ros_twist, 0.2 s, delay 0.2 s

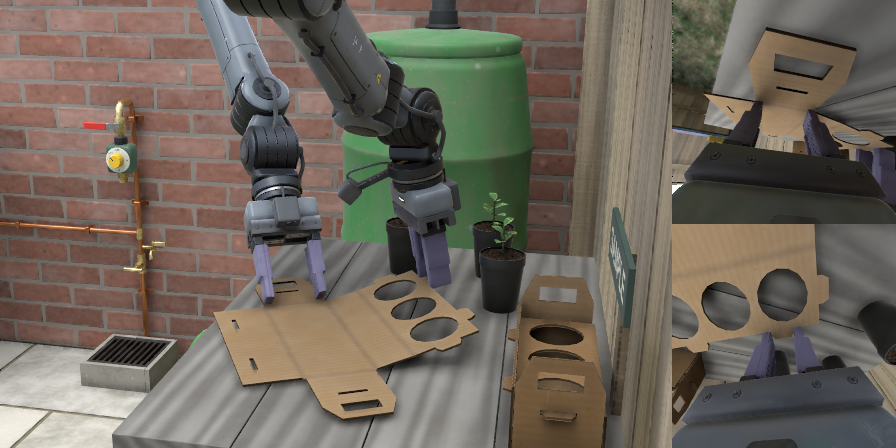R 238 -80 47, 20 -1 -98, 6 100 0, 29. L 69 -16 21, -4 -66 -75, 100 -5 0, 58. Base. Camera -243 -1081 439, 31 91 -28, 94 -33 0

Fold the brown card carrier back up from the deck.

right_twist: {linear: {x: 0.014, y: -0.004, z: -0.004}, angular: {x: -0.05, y: 0.08, z: -0.12}}
right_gripper: {position: 0.079}
left_twist: {linear: {x: 0.000, y: 0.000, z: 0.000}, angular: {x: 0.00, y: 0.00, z: 0.00}}
left_gripper: {position: 0.058}
cmd_vel: {linear: {x: 0.000, y: 0.000}, angular: {z: 0.00}}
